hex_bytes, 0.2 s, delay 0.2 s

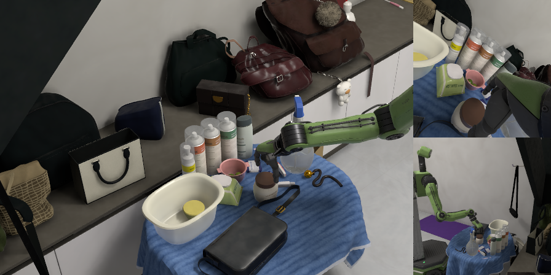R 129 1244 1473, 0 100 2, -53 -2 85, 55, tips 15 -1 124, 15 94 125, 6 44 74, -10 40 66. Camera 1363, -3 60 80, 100 5 0

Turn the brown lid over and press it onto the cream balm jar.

7DB7A470F80E80A9316D2800800800800800800800800800800800800
